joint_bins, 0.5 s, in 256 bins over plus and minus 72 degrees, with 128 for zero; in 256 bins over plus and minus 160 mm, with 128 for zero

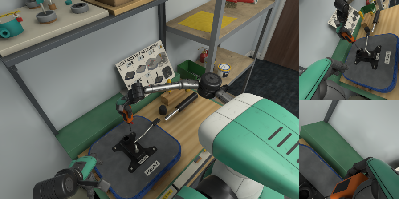R joints 103 16 -89 76 68 -72 52, 611 26 273, -1 -1 -100, 98 19 -1, 35, tips 16 19 124, 22 69 125, 5 69 125, -12 68 122, -28 85 110. L joints 96 96 -50 116 121 -89 -16, 343 338 418, 1 0 -100, -70 71 -1, 96, tips 15 12 123, 21 -106 124, 4 -106 125, -13 -107 122, -28 -104 102. Torso joints 271. Base. Camera -8 368 1027, 55 -46 -69, -69 -72 -8

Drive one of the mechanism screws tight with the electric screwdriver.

128 129 128 130 128 127 129 53 128 128 128 128 128 128 128 128 128 128 128 128 128 128 128 128 128 128 128 128 128 128 255 128 128 128 128 128 128 128 128 128 128 128 128 128 128 128 128 128 128 128
